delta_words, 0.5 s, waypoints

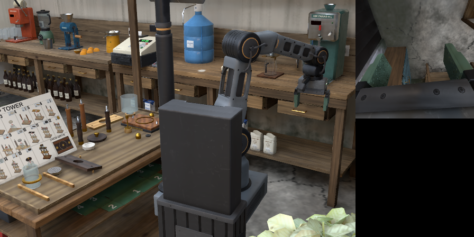R 483 522 1525, 0 100 0, -88 0 48, 94. Base. Camera 833, -1 34 94, 100 4 0

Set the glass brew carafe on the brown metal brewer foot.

R right 3 down 1 away 1 tipaway 0 B603494435
